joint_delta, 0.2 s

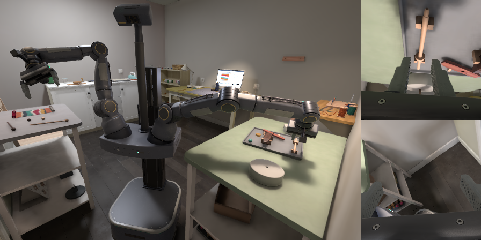R joints 25 -19 -8 104 36 83 117, 332 -290 321, 50 66 -57, 51 -75 -42, 110. L joints 63 51 -50 33 1 71 74, 67 863 79, -55 26 -79, -42 -91 0, 29. Torso joints 434. Base. Camera 903 418 444, -92 -18 -35, -19 98 1

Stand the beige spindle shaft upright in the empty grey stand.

L520516507499506478498500 B500500500
